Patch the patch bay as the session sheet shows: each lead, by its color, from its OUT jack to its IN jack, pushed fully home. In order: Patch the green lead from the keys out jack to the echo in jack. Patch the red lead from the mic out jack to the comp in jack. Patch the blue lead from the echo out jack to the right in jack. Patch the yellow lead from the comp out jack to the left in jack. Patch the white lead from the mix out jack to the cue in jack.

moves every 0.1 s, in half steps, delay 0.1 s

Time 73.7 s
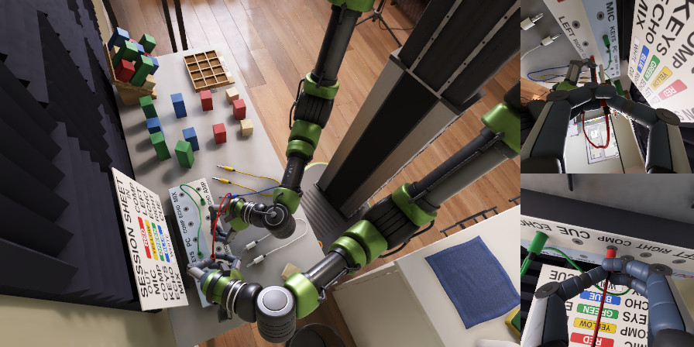C563 R486726314435574482550523417000t500492628i512502629m488509630e557674390 L489689286469575559405471487000t500507627i512502628m488486632e593666304

hold
R500532504
Rm500499500
hold
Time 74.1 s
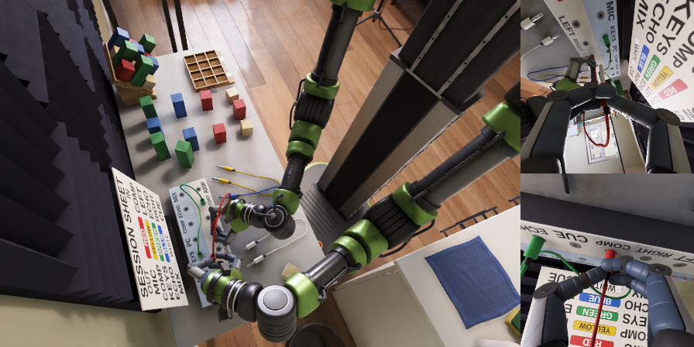C563 R486727313435573481550523416000t500491628i512501628m488508629e556674389 L489689286469575559405471488000t500507627i512502628m488486632e593666304

hold
R500516502
R500502502t500504500i500501501
R500500500502500500500t500501501i500505502m500502501
R500500500t500494501i500512502m500507501
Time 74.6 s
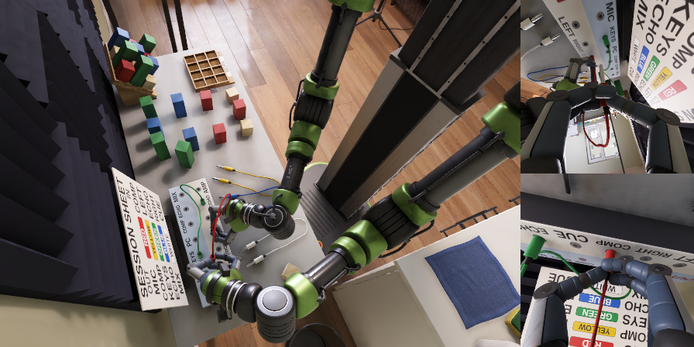C563 R486727313436574482550523417000t500492628i512502629m488508629e556674390 L489690285469575559405471487000t500507627i512502628m488486632e593666304

Rt500489502i500516502m500510502
Rt500488501i500515501m500510501
Rt500492501i500513501
Rt500497500i500505500m500503500
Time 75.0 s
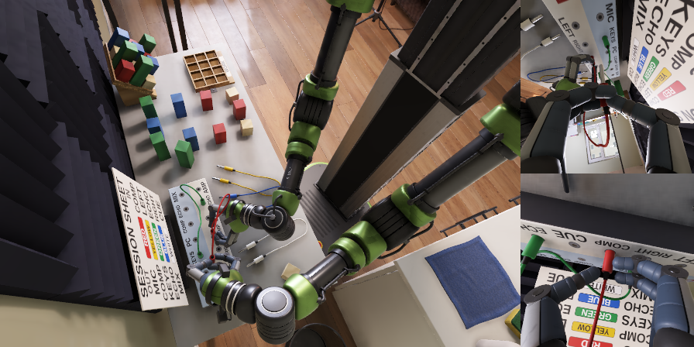C563 R486727313435574482550523417022t500480629i512519630m488519631e556674390 L489690285469575559405471487000t500507627i512502628m488486632e593667304

Ri500501500
R504496504t500499500i500501500m500502500
R510490503
R518478507i500501500 L502500500500498500500
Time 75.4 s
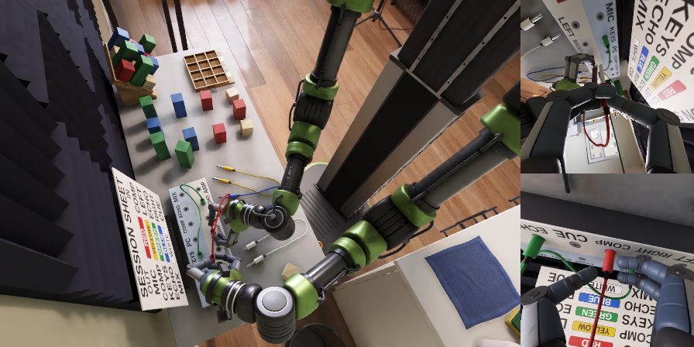C563 R486726313435574482550523417025t500479629i512521630m488521631e557674390 L489690285469575559405471487000t500507627i512502628m488486632e593667304

R529458508t500499500 L502508496504494500500
R535438512 L503518488508486500500
R531410510 L503532484514480501500
R523388509t500499500i500501500m500501500 L501542480516474501500
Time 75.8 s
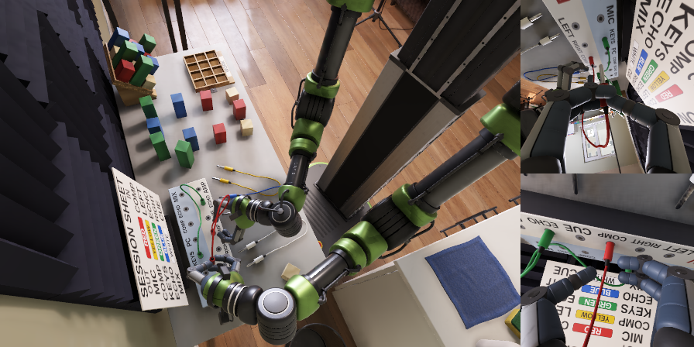C563 R491717315435574482550523417026t500478629i512521630m488521631e559675393 L489692284466572560406471481000t500507627i512502628m488486632e594667304

R513376509 L493552484518470499500
R505380516 L485562491518466497500
R490400533 L470578504518464495500
R475422548 L463592512516462495500t500491495i500504497m500513493
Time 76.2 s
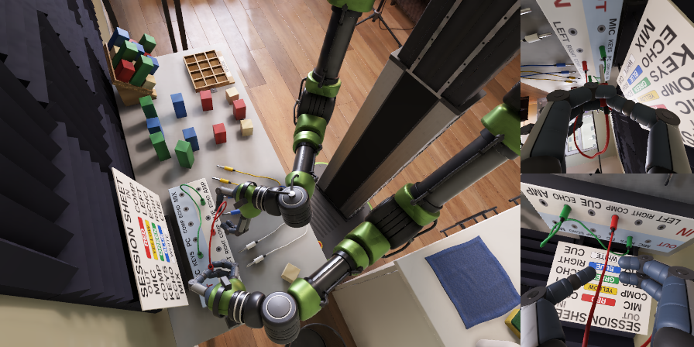C563 R492698316435574482550523417028t500477630i512522631m488522631e559676394 L486702281456566560411476461000t500507627i512502628m488486632e597669306

R469450550 L467590514512470495500t500489493i500506496m500515491
R470470542500502502500 L481576511t500487491i500508495m500516490
R480484531 L492556506502492498500t500486490i500509494m500518489
R487492521 L498538502t500489493i500506496m500516491
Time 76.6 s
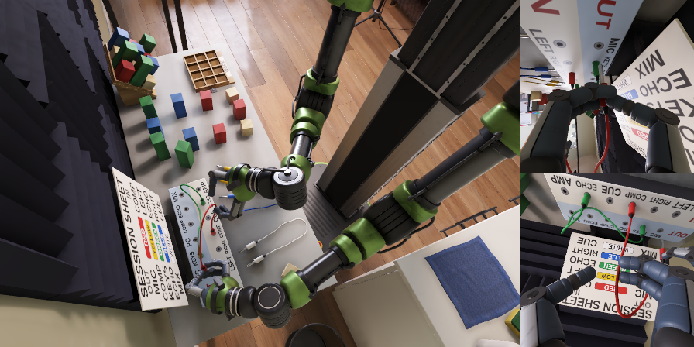C563 R487691324435574482550523416028t500477630i512522631m488522631e559677398 L482715283449564558416480449000t500507626i512503628m488486632e596669307

L502522502t500493496i500503498m500513493
R498496506 L502510502498498500500m500512493
Li500503498
hold
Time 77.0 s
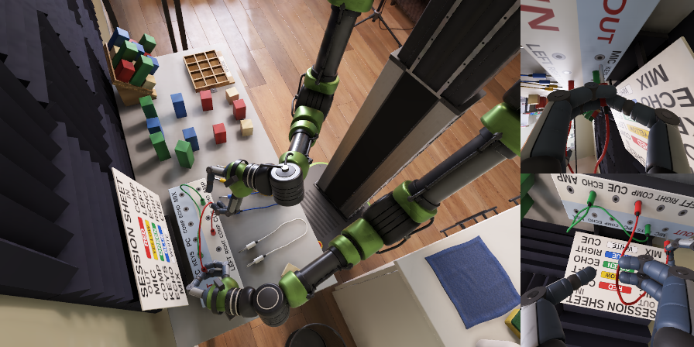C563 R486691325435574482549524416028t500477630i512522631m488522631e559677399 L482718283449564557417480448000t500507627i512503628m488486632e596669308

hold
hold
L500500500
L500504500502500500500
L500508500504500502500
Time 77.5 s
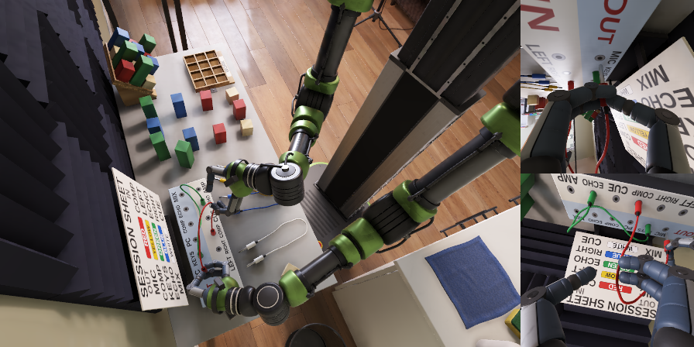C563 R486691325435574482549524416028t500477630i512522631m488522631e559677399 L482719283449564557417480448000t500507627i512503628m488486632e596669307

L500510502
L500512502504500502500
L500512502
L502514500
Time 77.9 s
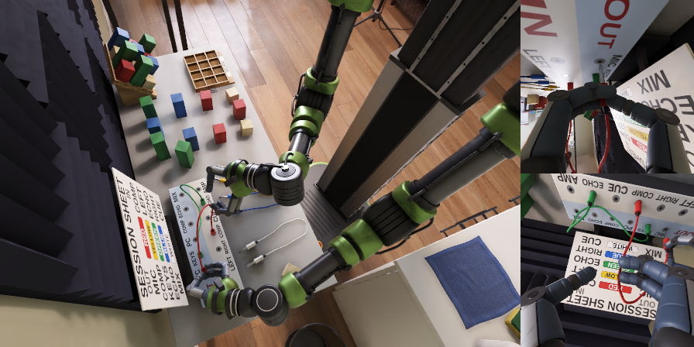C563 R486691325435574482549524416028t500477630i512522631m488522631e559677399 L481721283448563558417481447000t500507627i512503628m488486632e595668307

L502512500
L502510502
L502508502
L500506502
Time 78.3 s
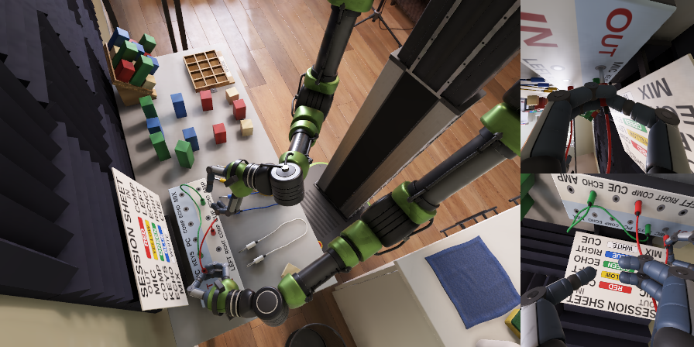C563 R486691325435574482549524416028t500477630i512522631m488522631e559677399 L482723283448562559417481447000t500507627i512503628m488486632e594668306

L500504502
hold
L502500502
hold
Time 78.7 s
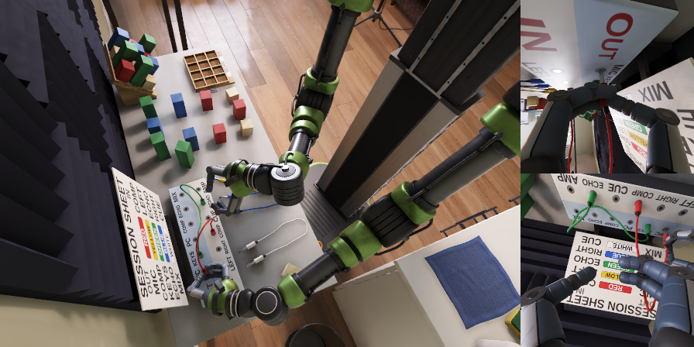C563 R486691325435574482549524416028t500477630i512522631m488522631e559677399 L481724283448562559417481447000t500507627i512503628m488486632e594668306

hold
hold
L500500502
L500504502
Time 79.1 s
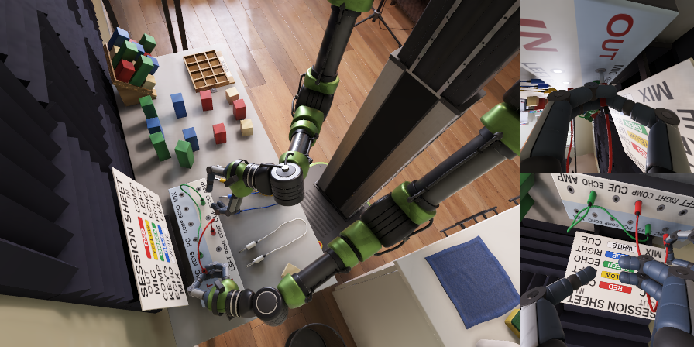C563 R486691325435574482549524416028t500477630i512522631m488522631e559677399 L481724283448562559417481447000t500507627i512503628m488486632e594668306

L500508502
L500514500
L500518500t500491494i500505496m500513492
L500522500t500489492i500507495m500515491
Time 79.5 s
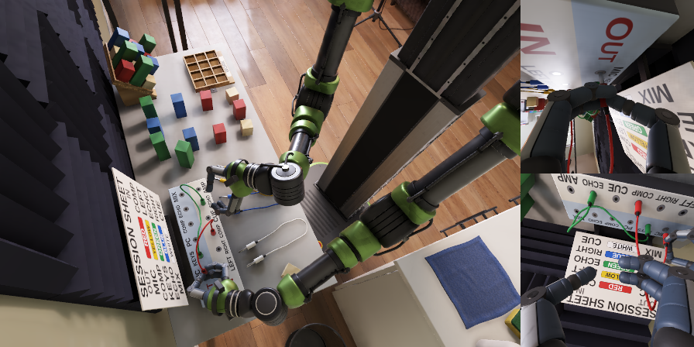C563 R486691325435574482549524416028t500477630i512522631m488522631e559677399 L481725283448562559417481447000t500507627i512503628m488486632e593667305

L500522500t500487491i500508494m500517490
L500524500t500486489i500509493m500519489
L502530500t500484488i500510492m500521488
L502534500t500484487i500511492m500522487
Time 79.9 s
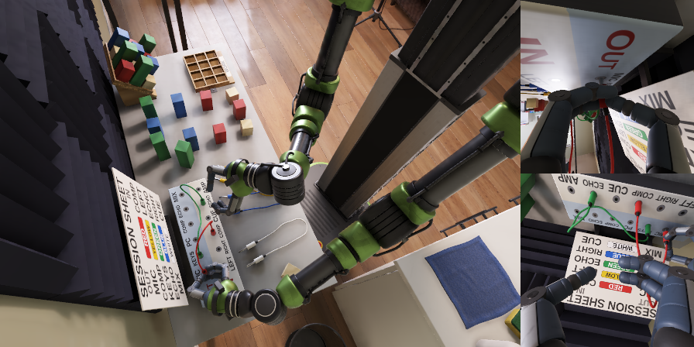C563 R487690325435574482549524416028t500477630i512522631m488522631e559677399 L481727283448562559417481447000t500506625i512504627m488486632e591666304

L504534500m500522487
L502526500
R500500500 L504522500
L504522500498500498500
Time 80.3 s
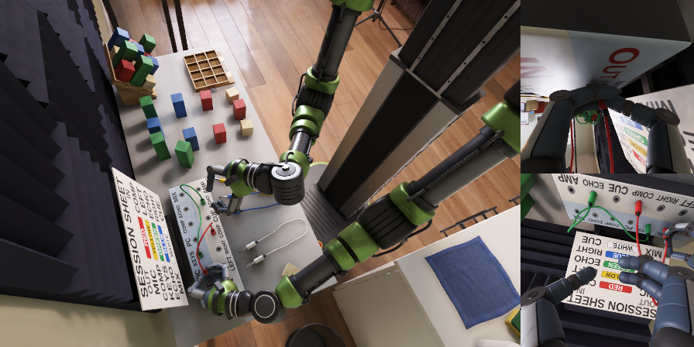C563 R487690325435574482549523416028t500477630i512522631m488522631e559677399 L481730283448562559417480447000t500506625i512505626m488485631e590665303

hold
hold
L504510500
L504500500t500488492i500507495m500517492
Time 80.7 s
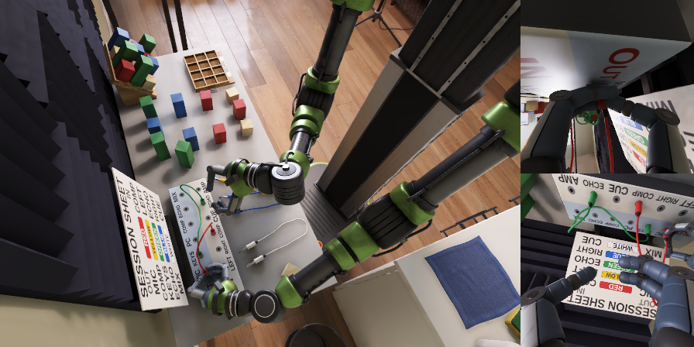C563 R487691325435574482549523416028t500477630i512522631m488522631e559677399 L481730283448562559417480447000t500506625i512505626m488485631e590665304

L504498500t500496497i500503498m500507497
Lt500501500i500499500m500500501
Lt500502500i500498500m500498500
Lt500503500i500498500m500497500
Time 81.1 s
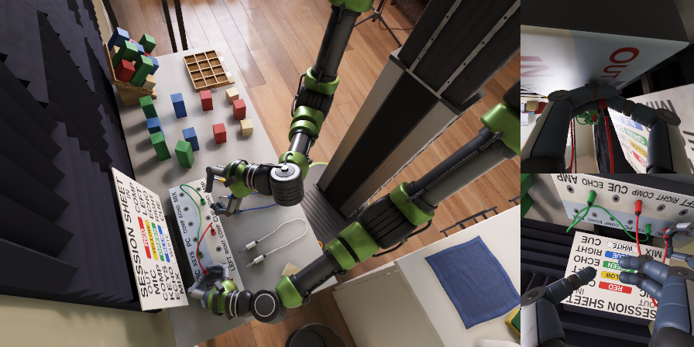C563 R486691325435574482549524416028t500477630i512522631m488522631e559677399 L481730283449563558417481447000t500508626i512503628m488484632e592666304

Lt500504499i500497499m500497499
Lt500510502i500479502m500492499
Lt500509503i500475502
Lt500507504i500474503m500497499
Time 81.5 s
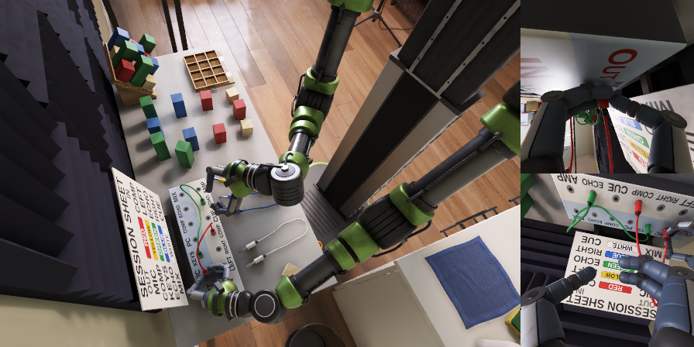C563 R486691325435574482549524416028t500477630i512522631m488522631e559677399 L481729283448563558417481447015t500516627i512490627m488477631e592666304

Lt500504502i500480502m500503499
Rt500496500i500504500m500504500 L504502502t500504502i500484502m500503500
R498502508494504500500 L510502499t500504501i500488502m500502500
R495504516484510499500 L518498495i500492503
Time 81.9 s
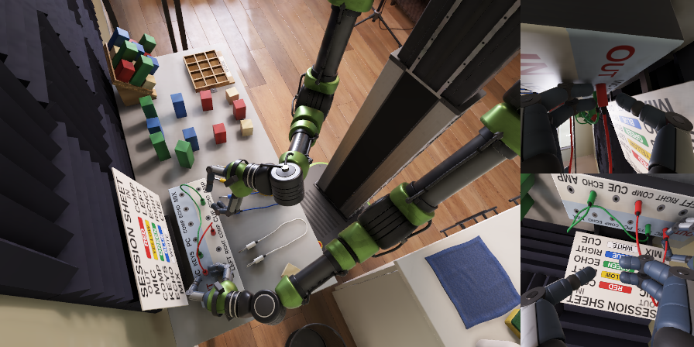C563 R486691325435574482549523416033t500474630i512525631m488525631e559677399 L481729282449563558417481447028t500521629i512473628m488479631e591666304

R492506529474516498500 L525488490500500498500
R490508537466522498500 L527472486i500497504
R488510541462526498500 L523440483i500500503
R489510543460528498500 L517410481502500502500t500498500i500502500m500502500
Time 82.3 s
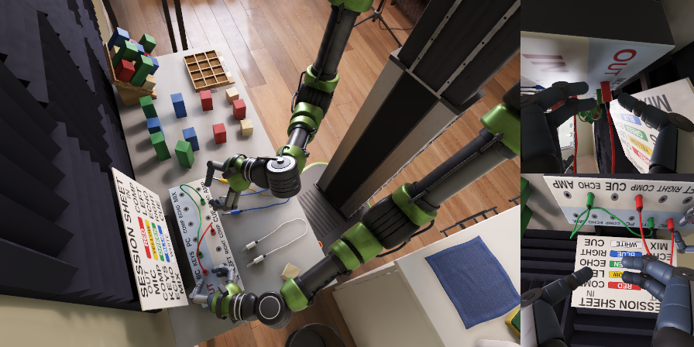C563 R484692330433571477539507408036t500473630i512526631m488526631e560678404 L485725280449563558417482447031t500522630i512469632m488479631e596668305

R489510543462528498500 L513384483500502504500i500509499
R491510543462528498500 L513374489498504504500i500509499
R490510541462528498500 L516380501490510505500i500506499
R491508543462528498500 L519396513482516505500i500506499
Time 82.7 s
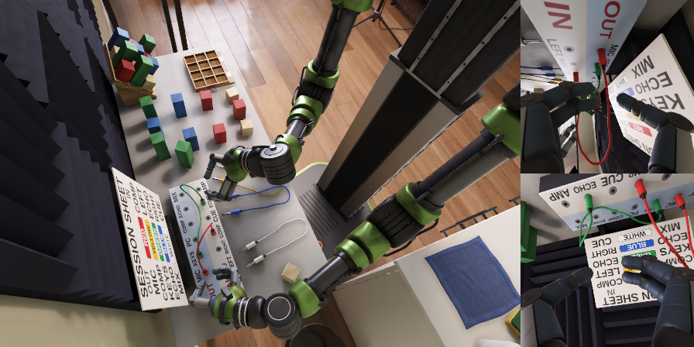C563 R482694337430566473524486404036t500473630i512526631m488526631e561679410 L487706278449563558416479449024t500520630i512477631m488481631e599670307

R492508541462528496500 L524420527474522508500
R494506540464528496500 L524442535468526508500
R494506538464528496500 L524460541464530508500
R496504538466528496500 L525472543464530508500
